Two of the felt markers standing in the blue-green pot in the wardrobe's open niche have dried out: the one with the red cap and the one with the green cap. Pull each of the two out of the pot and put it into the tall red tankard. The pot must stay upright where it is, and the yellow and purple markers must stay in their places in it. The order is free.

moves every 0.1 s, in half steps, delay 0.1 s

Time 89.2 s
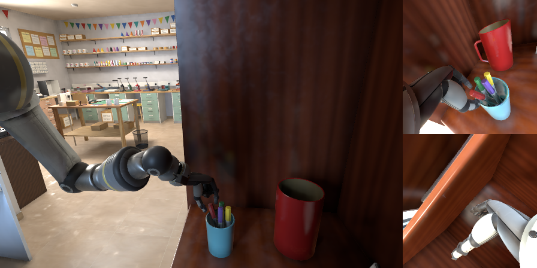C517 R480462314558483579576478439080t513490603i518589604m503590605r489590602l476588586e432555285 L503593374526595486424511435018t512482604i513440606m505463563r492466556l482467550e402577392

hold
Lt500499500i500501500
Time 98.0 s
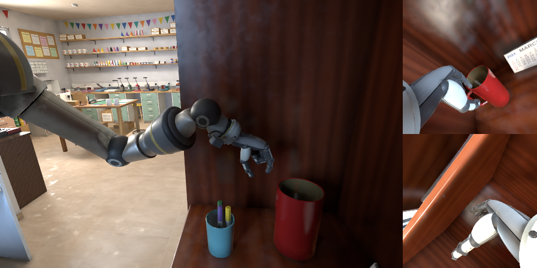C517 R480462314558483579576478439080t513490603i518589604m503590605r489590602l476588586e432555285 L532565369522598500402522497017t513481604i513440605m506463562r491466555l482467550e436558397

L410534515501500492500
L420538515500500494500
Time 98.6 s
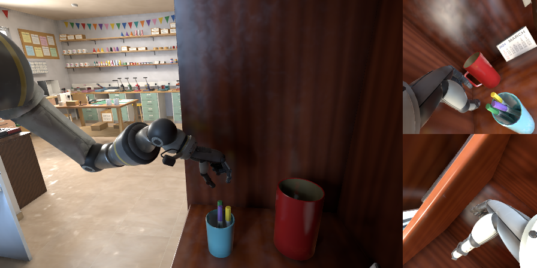C517 R480462314558483579576478439080t513490603i518589604m503590605r489590602l476588586e432555285 L509574374528596501404528497017t513481604i513440605m506463562r491466555l482467550e410568407

hold
L500500500500500500500
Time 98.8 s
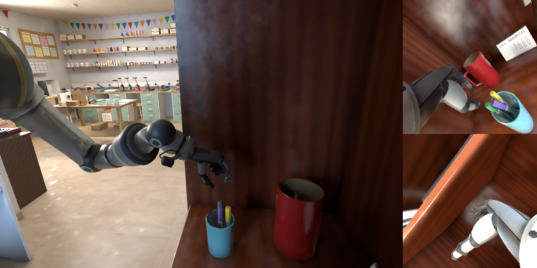C517 R480462314558483579576478439080t513490603i518589604m503590605r489590602l476588586e432555285 L509574374528596501404528496017t513481604i513440605m506463562r491466555l482467550e409568407

hold
L501506502
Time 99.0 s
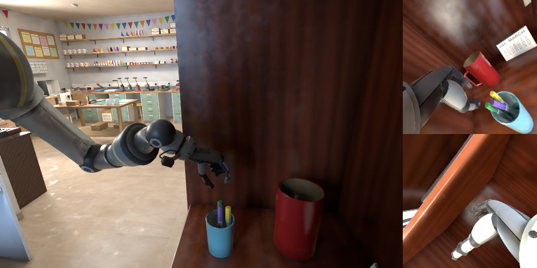C517 R480462314558483579576478439080t513490603i518589604m503590605r489590602l476588586e432555285 L509574374528596501404528496017t513481604i513440605m506463562r491466555l482467550e409568407

L503524503
L502540506
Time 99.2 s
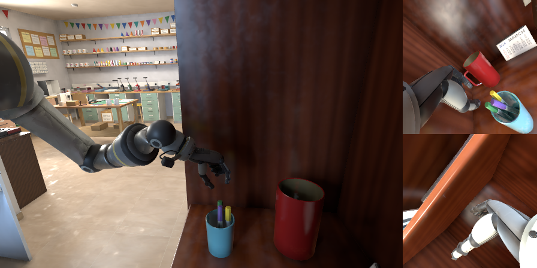C517 R480462314558483579576478439080t513490603i518589604m503590605r489590602l476588586e432555285 L509575374528596501404528496017t513481604i513440605m506463562r491466555l482467550e409568407

L501548504
L500550503
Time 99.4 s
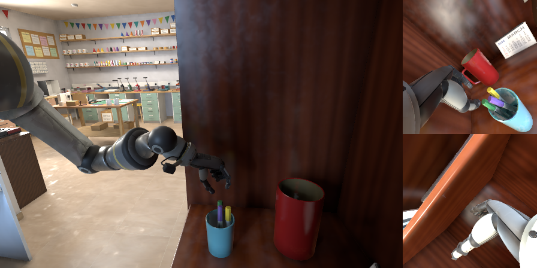C517 R480462314558483579576478439080t513490603i518589604m503590605r489590602l476588586e432555285 L509580374528596501404528496017t513481604i513440605m506463562r491466555l482467550e407569407

L500544500
L500538497
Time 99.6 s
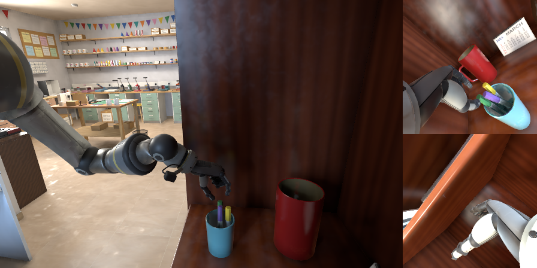C517 R480462314558483579576478439080t513490603i518589604m503590605r489590602l476588586e432555285 L509586375528596501404528496017t513481604i513440605m506463562r491466555l482467550e406570406

L500534497
L500526500
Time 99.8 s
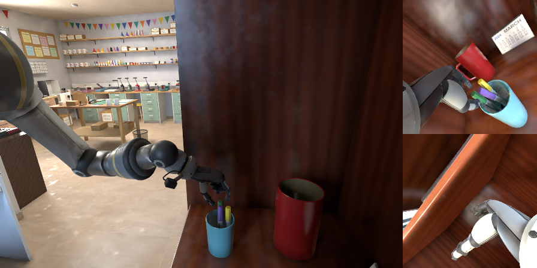C517 R480462314558483579576478439080t513490603i518589604m503590605r489590602l476588586e432555285 L509590374528596501404528496017t513481604i513440605m506463562r491466555l482467550e404571405

L500514500
hold
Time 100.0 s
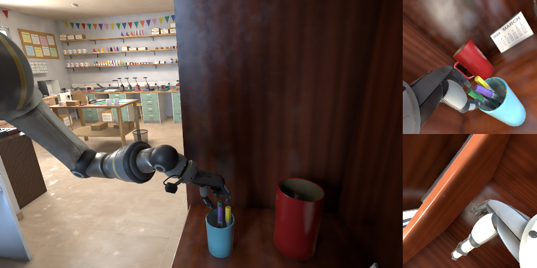C517 R480462314558483579576478439080t513490603i518589604m503590605r489590602l476588586e432555285 L509592374528596501404528496017t513481604i513440605m506463562r491466555l482467550e403571404

hold
Lt500498500i500502500
